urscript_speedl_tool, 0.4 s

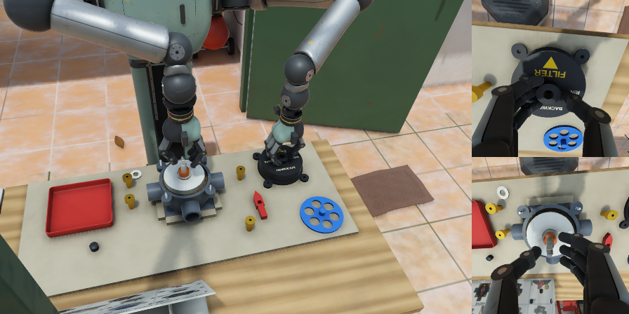R -105 753 693, -1 100 0, 97 1 26, 29, tips 0 -24 145, 23 22 146, 0 22 146, -23 22 146. L 185 860 817, 0 100 1, 97 0 25, 39, tips 0 26 146, 23 -19 146, 0 -30 147, -23 -20 145. Base. Camera 930, 3 73 68, 100 -4 0

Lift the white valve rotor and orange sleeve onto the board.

speedl(in_tool([0.000, -0.001, 0.013, 0.00, 0.00, 0.00]), a=5) # right
rq_move(198) # right
set_thumb([0.000, 0.000, 0.000]) # right
set_index([0.000, 0.000, 0.000]) # right
set_middle([0.000, 0.000, 0.000]) # right
set_ring([0.000, 0.000, 0.000]) # right
speedl(in_tool([0.000, 0.000, 0.000, 0.00, 0.00, 0.00]), a=5) # left
rq_move(125) # left
set_thumb([0.000, 0.025, 0.000]) # left
set_index([0.000, -0.037, 0.003]) # left
set_middle([0.000, -0.037, -0.001]) # left
set_ring([0.000, -0.037, 0.003]) # left
set_base([0.000, 0.000, 0.000])
